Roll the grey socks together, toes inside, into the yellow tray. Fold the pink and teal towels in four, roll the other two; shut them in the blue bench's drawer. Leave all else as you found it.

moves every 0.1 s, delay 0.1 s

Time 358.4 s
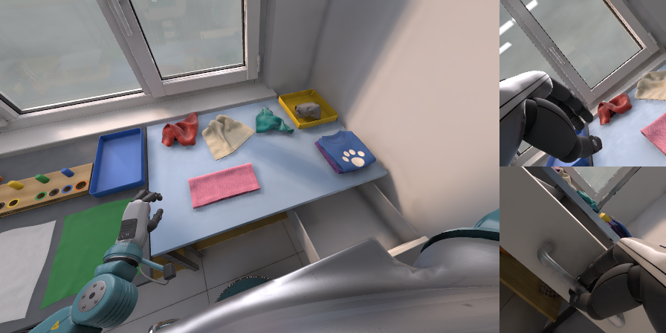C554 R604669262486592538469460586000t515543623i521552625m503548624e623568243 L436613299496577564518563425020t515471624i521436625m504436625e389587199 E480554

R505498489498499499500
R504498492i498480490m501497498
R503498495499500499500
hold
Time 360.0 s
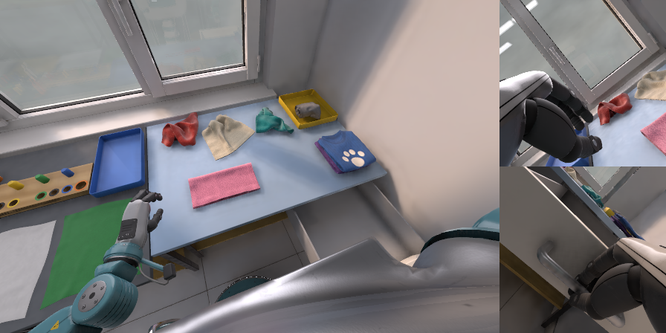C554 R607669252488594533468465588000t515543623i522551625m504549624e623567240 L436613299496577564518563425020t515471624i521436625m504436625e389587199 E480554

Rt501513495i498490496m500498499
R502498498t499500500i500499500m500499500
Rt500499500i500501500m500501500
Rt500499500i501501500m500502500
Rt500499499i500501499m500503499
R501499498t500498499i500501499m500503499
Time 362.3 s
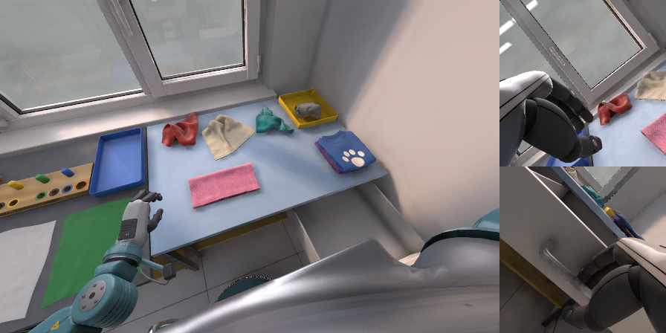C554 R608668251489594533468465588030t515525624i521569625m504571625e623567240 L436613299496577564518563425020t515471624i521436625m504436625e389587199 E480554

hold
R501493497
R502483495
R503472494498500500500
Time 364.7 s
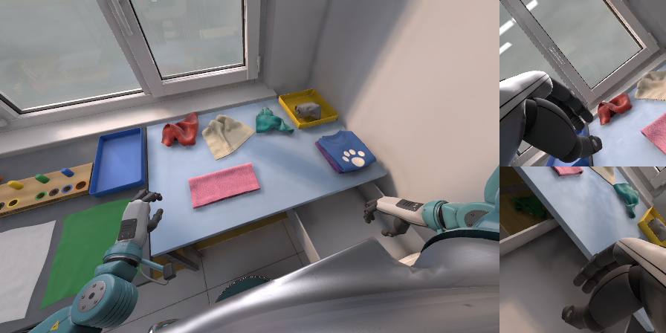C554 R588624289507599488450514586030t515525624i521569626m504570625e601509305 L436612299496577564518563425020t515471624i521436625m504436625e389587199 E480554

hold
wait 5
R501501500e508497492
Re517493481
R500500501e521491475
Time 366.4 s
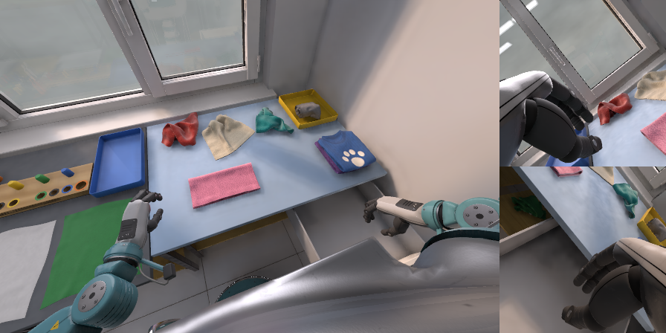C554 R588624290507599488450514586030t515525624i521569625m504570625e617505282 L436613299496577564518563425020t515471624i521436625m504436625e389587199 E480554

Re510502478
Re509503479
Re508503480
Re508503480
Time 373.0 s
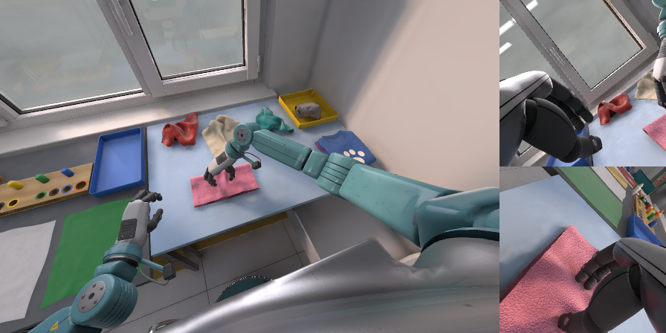C554 R473642336499600500405499470045t515516625i521576626m504576625e552586305 L436612299496577564518563425020t515471624i521436625m504436625e389587199 E480554

Rt500505500i500494500m500495500
Rt500505500i500494500m500495500
Rt500505500i500494500m500495500
Rt500505500i500494500m500495500
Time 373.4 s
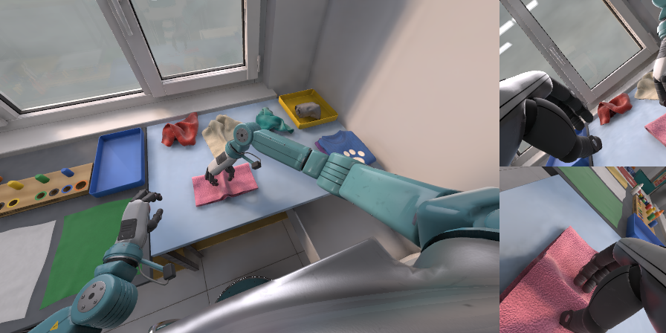C554 R473642336499600500405499470035t515520625i521569626m504570625e552586305 L436612299496577564518563425020t515471624i521436625m504436625e389587199 E480554

Rt500506500i500494500m500495500
Rt500506500i500494500m500496501
Rt500506499i500493499m500496500
Rt500507499i500493499m500495500
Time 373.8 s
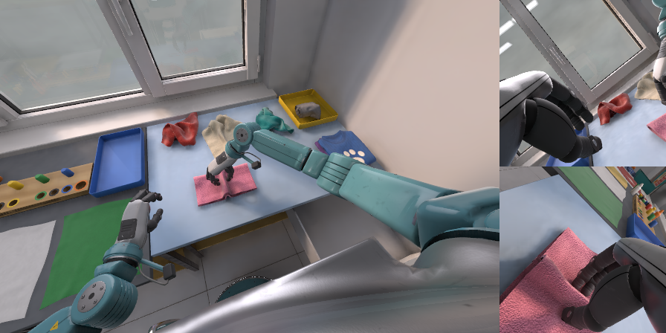C554 R473642336499600500405499470024t515524625i521563626m504564625e552586305 L436612299496577564518563425020t515471624i521436625m504436625e389587199 E480554

Ri500494500m500495500
Ri500495500m500496500
Rt501504500i500494500m500495500
Rt501505500i500493499m500495500
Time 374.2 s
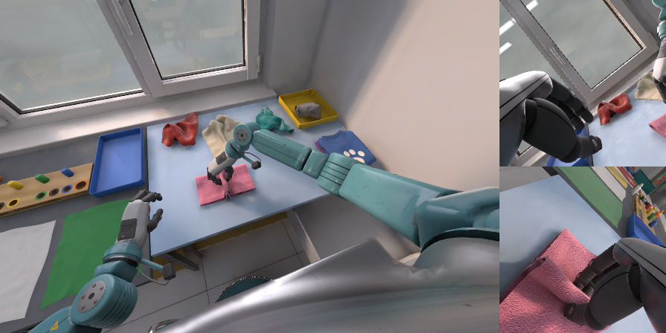C554 R473642336499600500405499470014t515529624i522557626m505558625e552586305 L436612299496577564518563425020t515471624i521436625m504436625e389587199 E480554

Ri500493499m500495500
Rt500502500i499493499m500495500
Ri499498500m500495500
Ri499499499m500494499
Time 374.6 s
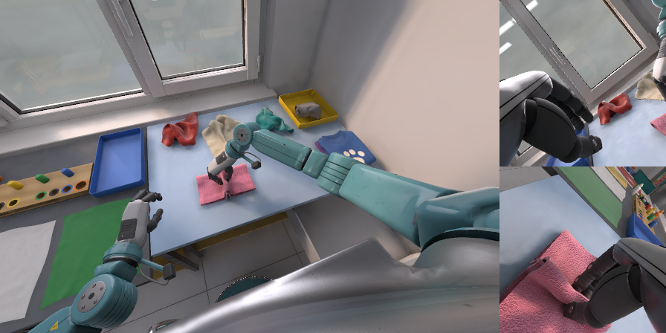C554 R473642336499600500405499470010t515528625i521552626m505554626e552586305 L436612299496577564518563425020t515471624i521436625m504436625e389587199 E480554

Rm500494499
Rt501508498i500495498m500498498
Rt501513497i500491497m500497498
Rt502518495i499488496m500496497
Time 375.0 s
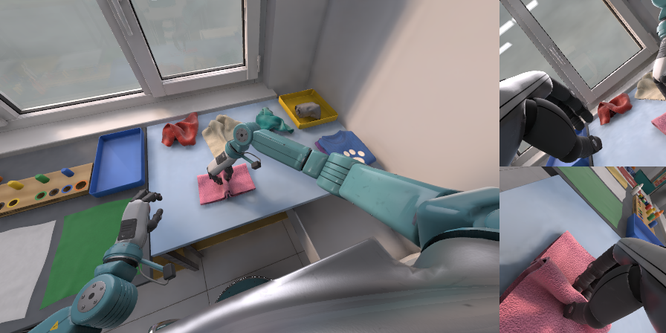C554 R473642336499600501405499470009t515528625i521552626m504552626e552586305 L436612299496577564518563425020t515471624i521436625m504436625e389587199 E480554

hold
Ri498489496
hold
hold
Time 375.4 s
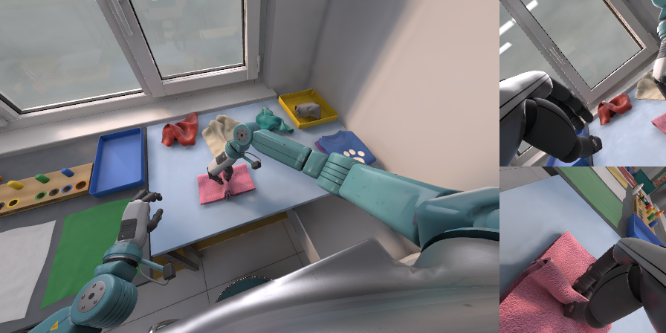C554 R473642336499600500405499470007t514529625i521550626m504552625e552586305 L436612299496577564518563425020t515471624i521436625m504436625e389587199 E480554

Rt502518495m500495498
hold
hold
Ri500490496
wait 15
R501499500
R501494500
R501487500
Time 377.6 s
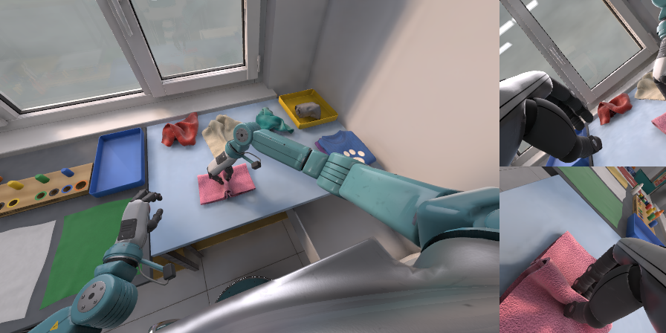C554 R473641336499600500405500470007t515529625i522549625m504552626e552586305 L436612299496577564518563425020t515471624i521436625m504436625e389587199 E480554

R500481500
R500479500
R500479500
R500479500
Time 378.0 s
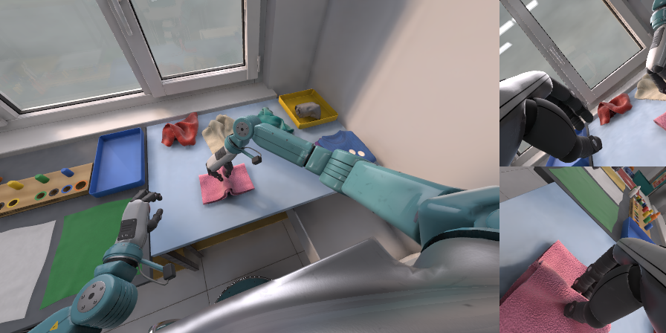C554 R473636336500600500405500470006t515529625i522549625m504552626e554584307 L436612298496577564518563425020t515471624i521436625m504436625e389587199 E480554

R500479500
R500479500
R500479500
R500478500
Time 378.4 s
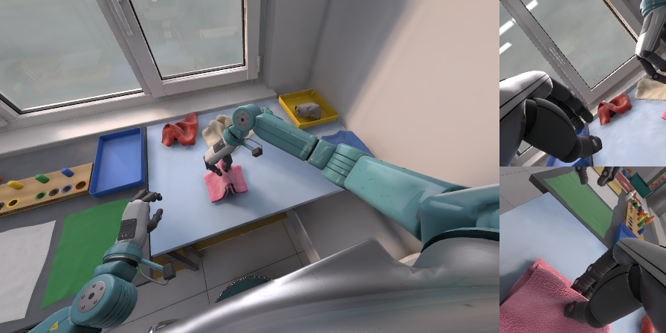C554 R473626336500600500405500470006t515529625i522549625m504552626e555582309 L436612298496577564518563425020t515471624i521436625m504436625e389587199 E480554

R500478500
R500479500
R500480500
R500484500
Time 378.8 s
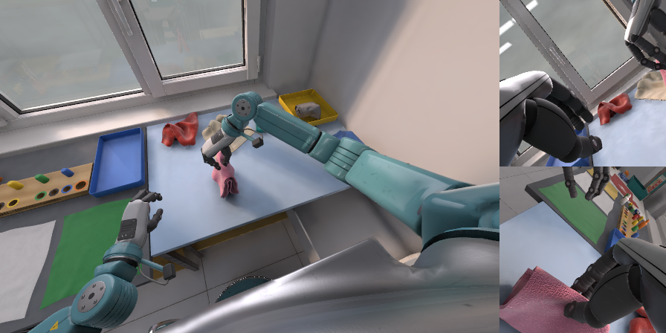C554 R473616336499600500405500470006t515529625i522550625m504552626e556579311 L436612298496577564518563425020t515471624i521436625m504436625e389587199 E480554

R500488500
hold
R500498501
R500500500
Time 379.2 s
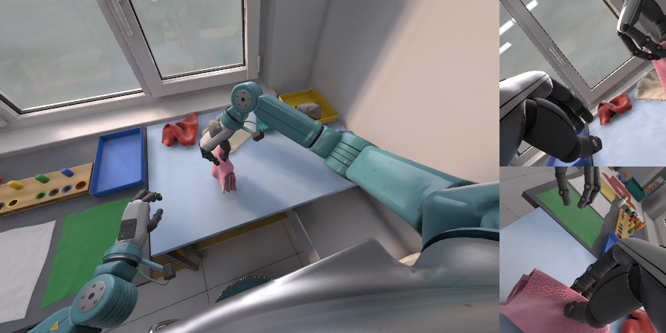C554 R473611336500600500405500470006t515529625i522550625m504552626e556577312 L436612298496577564518563425020t515471624i521436625m504436625e389587199 E480554

hold
hold
R500500500
hold
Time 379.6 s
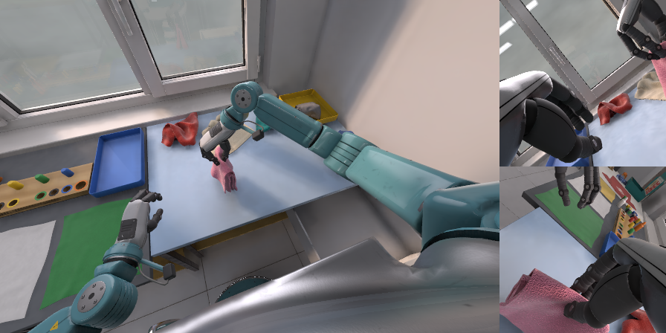C554 R473611336500600500405500470006t515529625i522550625m504552626e556577312 L436612298496577564518563425020t515471624i521436625m504436625e389587199 E480554

hold
hold
hold
hold
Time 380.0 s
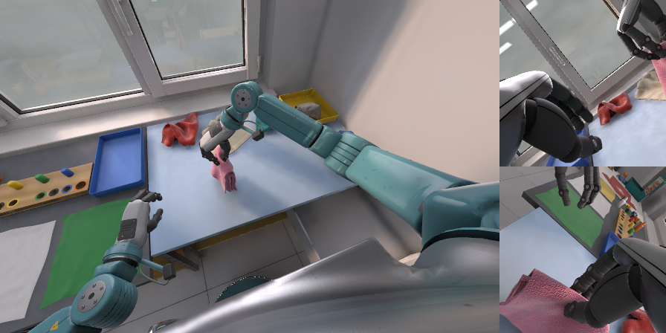C554 R473611336500600500405500470006t515529625i522550625m504552626e556577312 L436612298496577564518563425020t515471624i521436625m504436625e389587199 E480554

hold
hold
hold
hold
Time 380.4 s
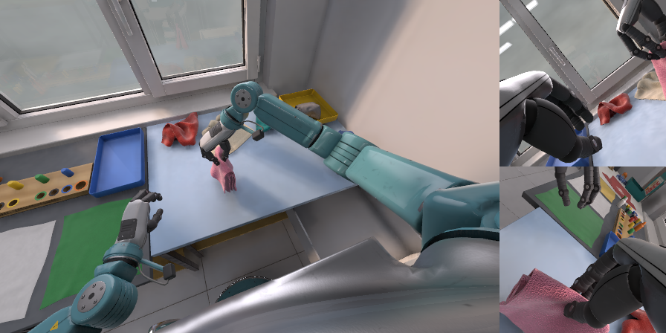C554 R473611336500600500405500470006t515529625i522550625m504552626e556577312 L436612298496577564518563425020t515471624i521436625m504436625e389587199 E480554

Re494506495
Re491510492
R507500499500502500500
R517499498500506500500
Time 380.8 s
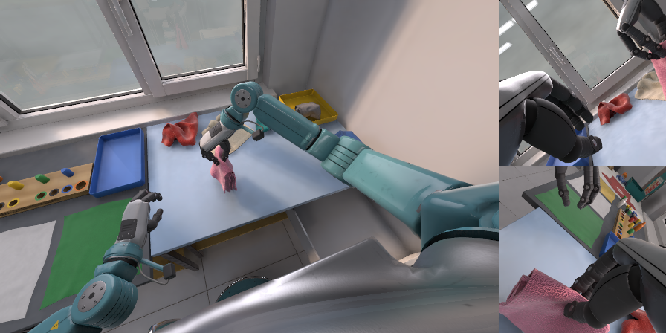C554 R473611336499600500405499470006t515529625i522550625m504552626e554580310 L436613299496577564518563425020t515471624i521436625m504436625e389587199 E480554

R529499497500510500500
R538498496500513500500
R542498495500515499500
R543498494500515499500e543507482
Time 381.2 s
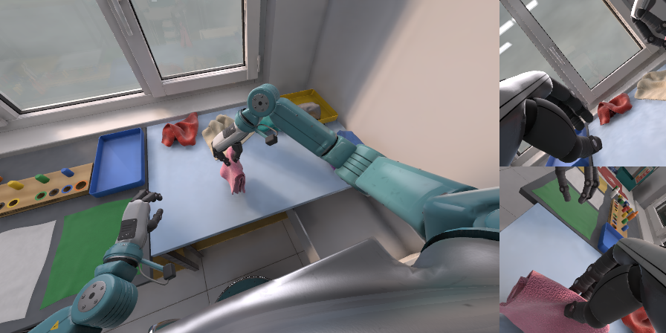C554 R484611335499600501402499483006t514529625i522549625m504552626e566583307 L436613299496577564518563425020t515471624i521436625m504436625e389587199 E480554

R543499495499515500500
R544499495499515500500
R544498495500515500500
R543498495500516500500
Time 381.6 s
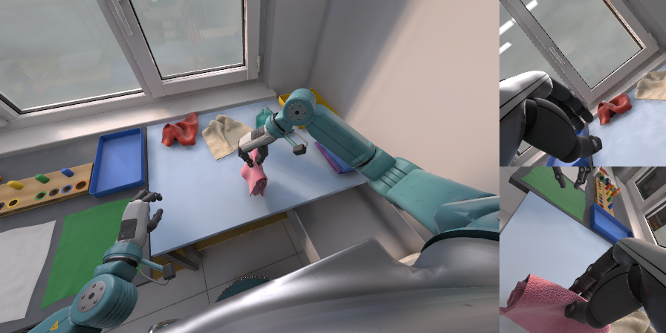C554 R500610333500600500400500502006t513529625i522549625m504552626e584584299 L436612298496577564518563425020t515471624i521436625m504436625e389587199 E480554

R543499495499516500500
R544500495499515499500m501494497
R544501495500515499500
R543501495500516500500
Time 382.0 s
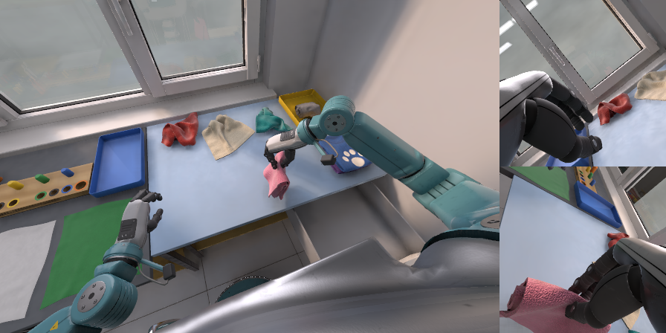C554 R521609331500600500404500528006t513530625i522549625m504552626e603580288 L436612299496577564518563425020t515471624i521436625m504436625e389587199 E480554

R543501495500516500500e535476468
R543501495500516499500e530476467
R543501495500516499500e525480464
R543501495499516500500e517491460
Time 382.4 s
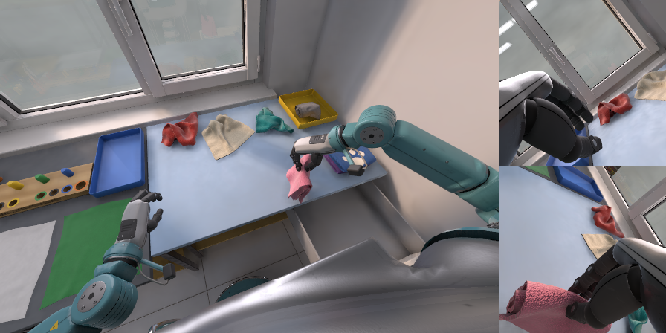C554 R537609329499600501412499547006t512530625i522549625m504552626e618570275 L436612299496577564518563425020t515471624i521436625m504436625e389586199 E480554

R543502495499516500500
R544502495500516499500
R545502495500516499500
R545502495500517499500
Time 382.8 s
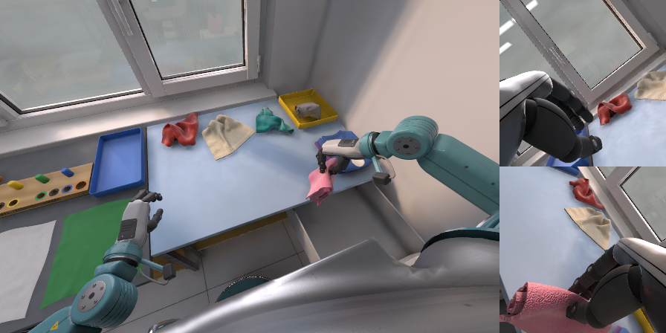C554 R555610327499600500425499566006t512530625i522549625m504552626e622569257 L436613299496577564518563425020t515471624i521436625m504436625e389587199 E480554

R544503495499516499500
R544503494499516499500
R543507496500515500500
R542513498501513500500
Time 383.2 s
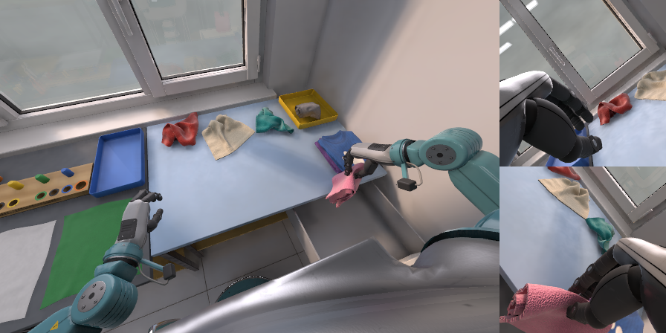C554 R576611325499600500445499583006t511530625i522549625m504552626e621572241 L436612299496577564518563425020t515471624i521436625m504436625e389587199 E480554

R540518500502511500500
R537522502502509500500
R534527503503507501500
R529531503504506501500
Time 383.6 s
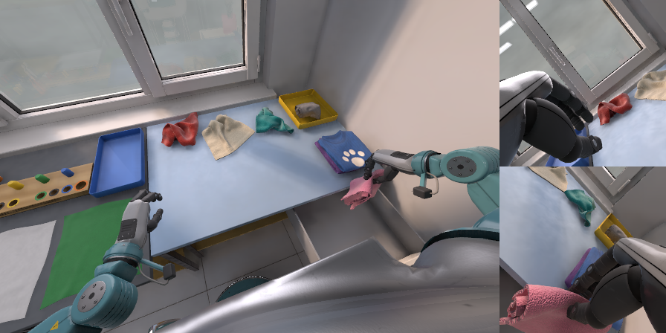C554 R593617325499600503459497591006t510530624i522549625m504552626e617574232 L436612299496577564518563425020t515471624i521436625m504436625e389587199 E480554

R520536504505504501500
R510540505505503502500
R504536504505501502500
R501527503504500501500
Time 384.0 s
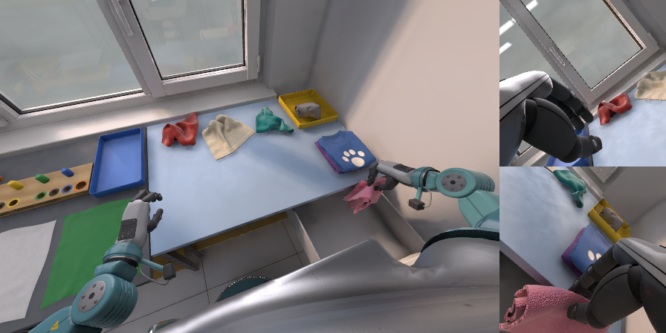C554 R602633327496600509465490593006t510530624i522549625m504552626e613579230 L436612299496577564518563425020t515471624i521436625m504436625e389587199 E480554

R500515502503500500500
hold
hold
hold
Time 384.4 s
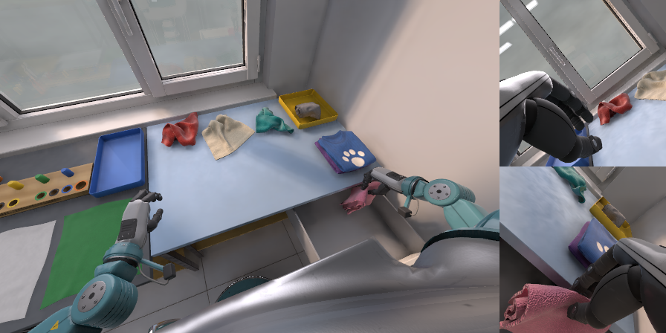C554 R602640328495599514465486593005t510530624i522549625m504553626e610583230 L436612299496577564518563425020t515471624i521436625m504436625e389587199 E480554

hold
hold
hold
hold
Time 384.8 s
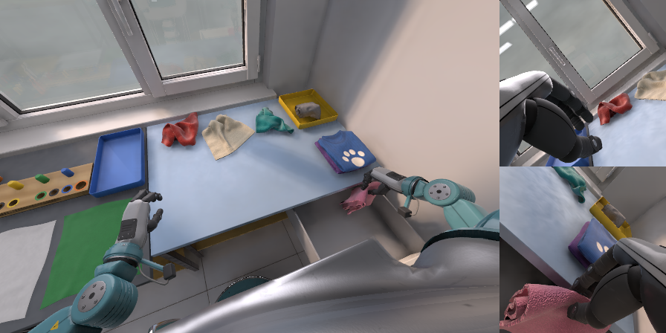C554 R602640328495599514466486593005t510530624i522549625m504553626e610583230 L436612299496577564518563425020t515471624i521436625m504436625e389587199 E480554

hold
hold
hold
hold
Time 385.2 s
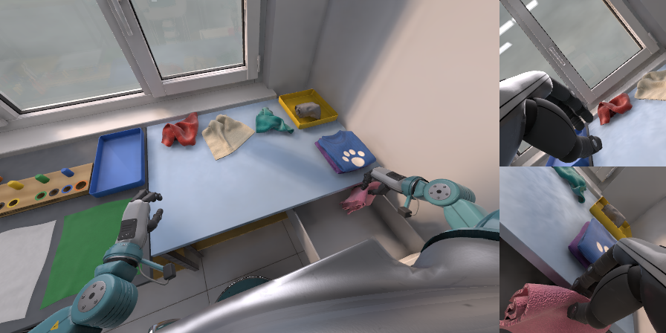C554 R602640328495599514466486593005t510530624i522549625m504553626e610583230 L436612299496577564518563425020t515471624i521436625m504436625e389587199 E480554

hold
hold
hold
hold
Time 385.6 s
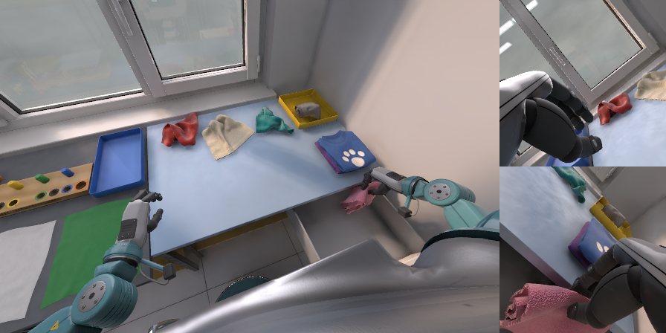C554 R602640328495599514466486593005t510530624i522549625m504553626e610583230 L436612299496577564518563425020t515471624i521436625m504436625e389587199 E480554

hold
hold
hold
hold
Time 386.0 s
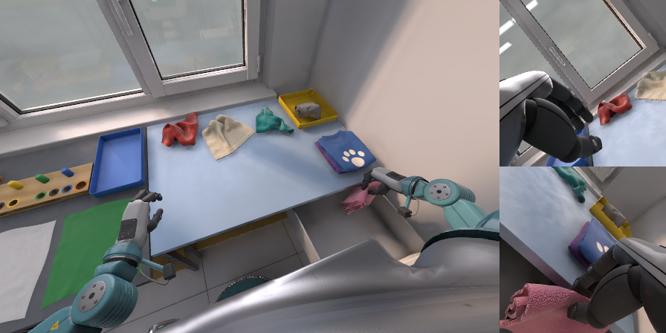C554 R602640328495599514466486593005t510530624i522549625m504553626e610583230 L436612299496577564518563425020t515471624i521436625m504436625e389587199 E480554

hold
hold
hold
hold
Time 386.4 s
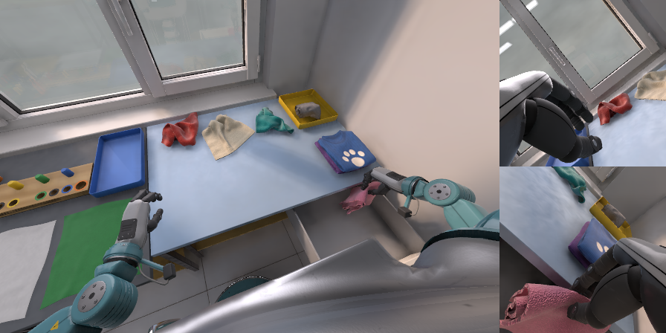C554 R602640328495599514466486593005t510530624i522549625m504553626e610583230 L436612299496577564518563425020t515471624i521436625m504436625e389587199 E480554

hold
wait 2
R500502500502500501500
R500503500505500502500
R500505501509500503500
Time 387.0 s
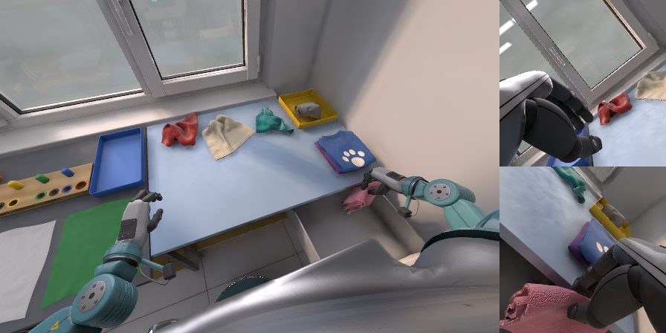C554 R602640328495599515466485593005t510530624i522549625m504553626e610583230 L436612299496577564518563425020t515471624i521436625m504436625e389587199 E480554

R500506502511500504500
R501507501512501505500
R501507502513501505500
R500507502513500504500
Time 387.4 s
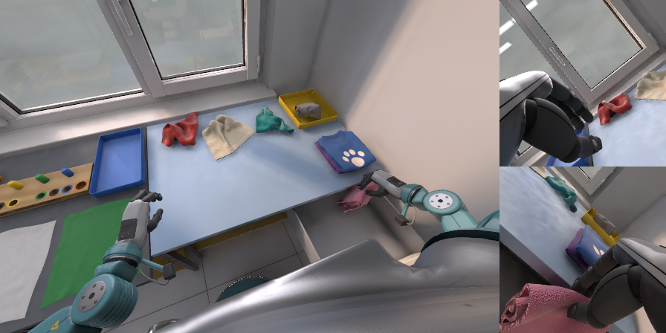C554 R602642329489595529467469589005t510531624i522549625m504553626e605587227 L436612299496577564518563425020t515471624i521436625m504436625e389587199 E480554

R499507501513500504500
R500507501513500504500
R500507501512500504500
R500506502510500504500
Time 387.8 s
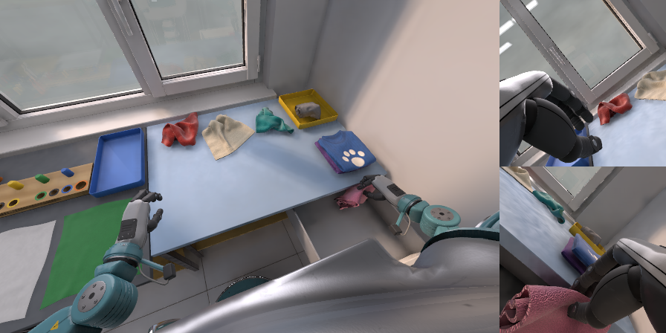C554 R602645330483587546470451582005t510531624i522549625m504553626e594595227 L436612299496577564518563425020t515471624i521436625m504436625e389587199 E480554

R500505501507500503500
hold
R500501500501500500500
hold
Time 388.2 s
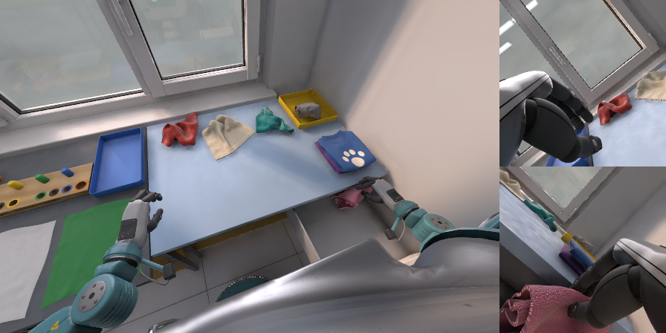C554 R602647331480581555472441576005t511531624i522549625m504554627e588599229 L436612299496577564518563425020t515471624i521436625m504436625e389587199 E480554

hold
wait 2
R501501496
R503502491499500500500
R505503486497500499500
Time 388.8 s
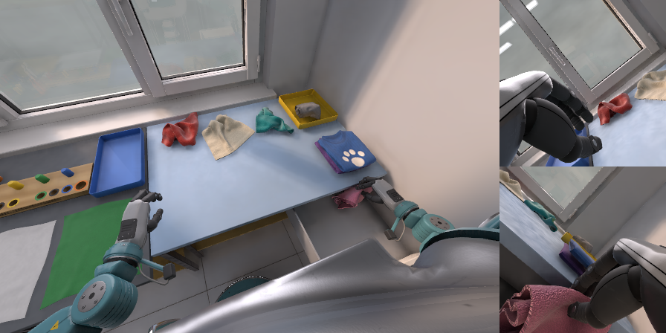C554 R602647330480581555472441576005t511531624i522549625m504554627e588599229 L436612299496577564518563425020t515471624i521436625m504436625e389587199 E480554

R507505483496500499500
R508508481496500498500
R507509482496500498500
R506511482495500498500
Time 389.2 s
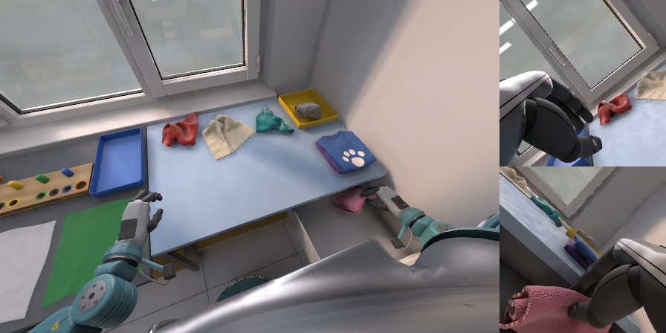C554 R605649323482584551471446579005t511531624i522549625m504554627e589597225 L436612299496577564518563425020t515471624i521436625m504436625e389587199 E480554

R506512483495500499500
R506513484495500499500
R505513485494500498500
R505515486494500498500
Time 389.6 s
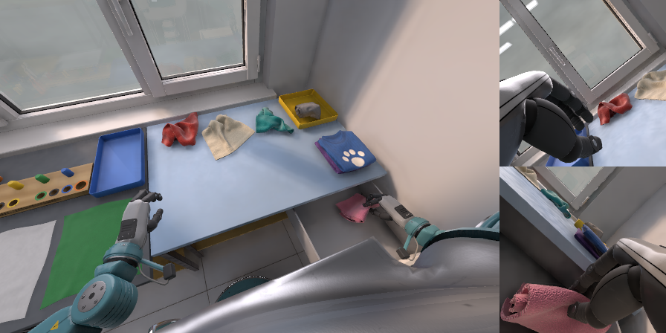C554 R607654316483588545470452582005t511531624i522549625m504553626e589596222 L436612299496577564518563425020t515471624i521436625m504436625e389587199 E480554

R505516486494500498500
R505516487494500498500
R505516487495500498500e504497499
R504517488495500498500
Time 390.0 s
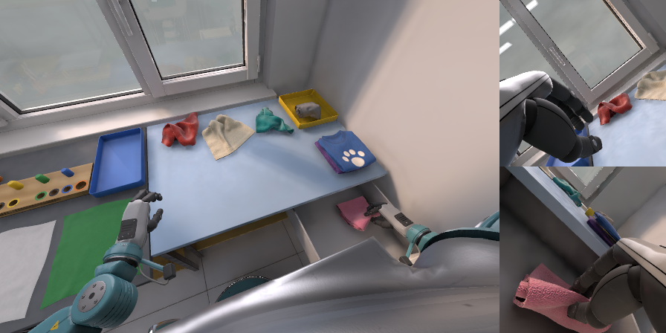C554 R610661310486592537469460586005t511531624i522549625m504553626e590595221 L436612299496577564518563425020t515471624i521436625m504436625e389587199 E480554

R504518490495500498500
R503515493496500498500
R502511494
R501506496
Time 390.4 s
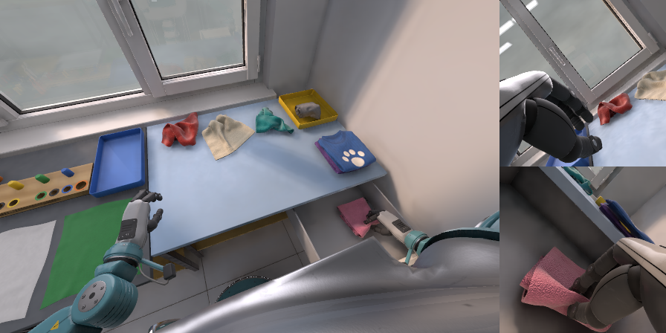C554 R611668305488594532468466588005t511530624i522549625m504553626e591595222 L436613299496577564518563425020t515471624i521436625m504436625e389587199 E480554

hold
R500501500499500500500
hold
hold
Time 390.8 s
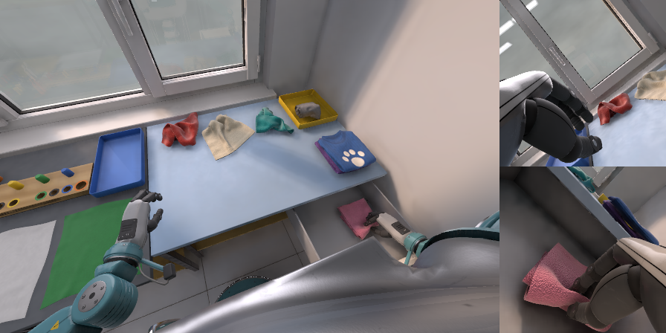C554 R612670304489594531467467589005t511530624i522549625m504553626e591595222 L436613299496577564518563425020t515471624i521436625m504436625e389587199 E480554

R501500498t505514497i499494498m500496498
R501499497t505504499i499506501m500506500
R501499496t505493500i500519501m500518500
R501499497t504489500i500522500m500514499
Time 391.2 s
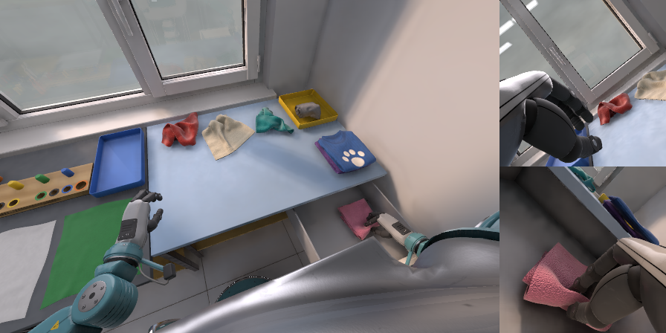C554 R612669304489595530467468589007t511530625i522551626m504555626e591595222 L436613299496577564518563425020t515471624i521436625m504436625e389587199 E480554

R502499497t503487500i499520499m500515499
R502499497t501493500i499511499
R501499497499500499500t500498500i500504499m500505500
R501498497
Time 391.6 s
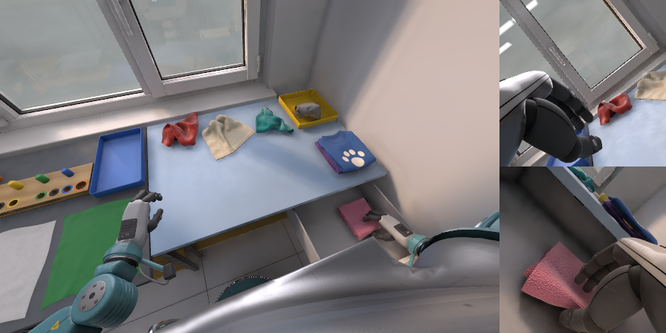C554 R612669302489595530467468589038t515520624i521573626m504571625e591595221 L436613299496577564518563425020t515471624i521436625m504436625e389587199 E480554

R501498497
R501499496499500500500
R501499497
R501498497499500500500
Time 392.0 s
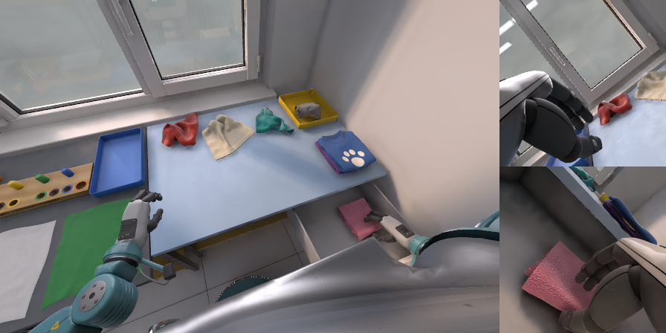C554 R613669301490595529467469589041t515519625i521575625m504574625e591594220 L436613299496577564518563425020t515471624i521436625m504436625e389587199 E480554

R501498497
R501498497499500500500
R501499498
hold
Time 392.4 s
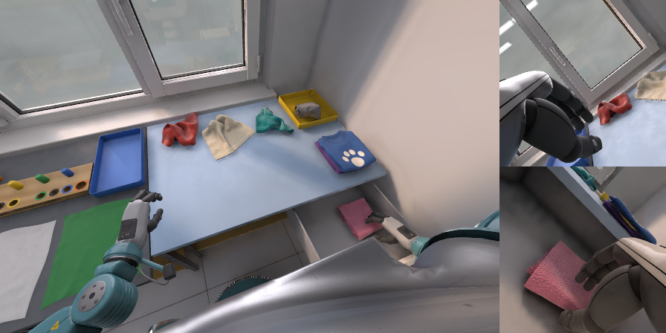C554 R613668299490596528467470590041t515519625i521575625m504574625e592593218 L436613299496577564518563425020t515471624i521436625m504436625e389587199 E480554

hold
hold
R500493499499500499500
R500484499498500499500
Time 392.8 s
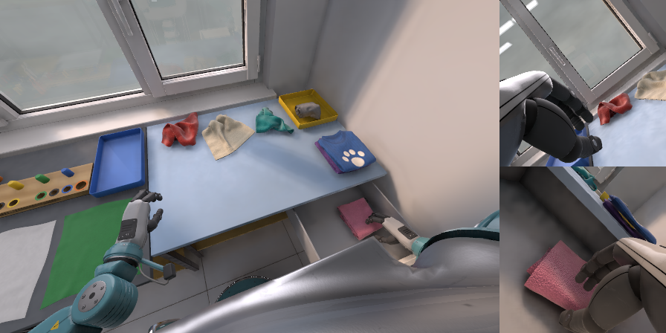C554 R614667299490596527467471590041t515519625i521575625m504574625e592593218 L436613299496577564518563425020t515471624i521436625m504436625e389587199 E480554

R499475501497500499500
R496469503497500499500
R493467506497500499500e516478486
R492467508497500499500
